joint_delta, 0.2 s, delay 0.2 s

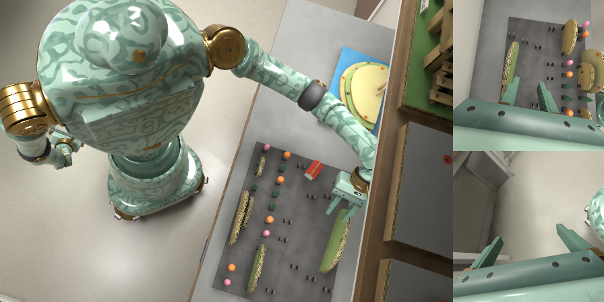R joints -2 20 -95 28 -85 50 25, -216 -260 490, -81 25 -53, 53 71 -47, 110. L joints 53 49 -14 85 114 -118 2, 568 389 999, 34 -38 -86, -77 -64 -1, 37. Torso joints 302. Base. Camera 556 -64 1945, -27 24 -93, 42 90 11

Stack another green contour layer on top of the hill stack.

R500499501498501500498500 L499501500502500500501500 B537509497
